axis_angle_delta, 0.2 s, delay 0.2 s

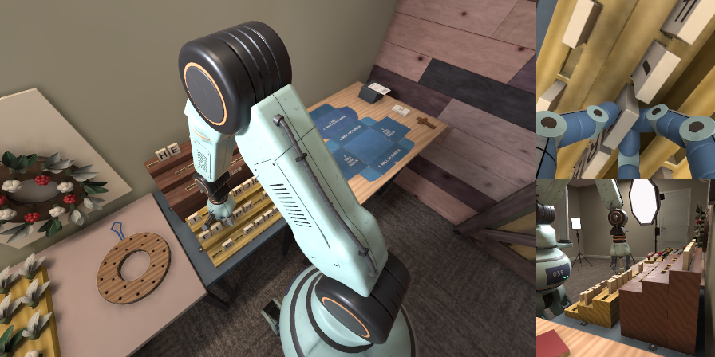R 385 72 93, 1 0 -100, 100 0 1, 6, tips 0 -14 146, 6 7 143, -7 7 143. Base. Camera 29 164 790, 46 -37 -80, -63 -78 0

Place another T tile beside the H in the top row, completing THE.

position: 0.7 0.3 5.2; rotation: 0.15 -0.99 -0.02 0.1; gripper: 2.0; thumb: 0.0 2.6 -1.7; index: -2.4 -1.8 -2.2; middle: 2.4 -1.8 -2.3
base: 0.0 0.0 0.0
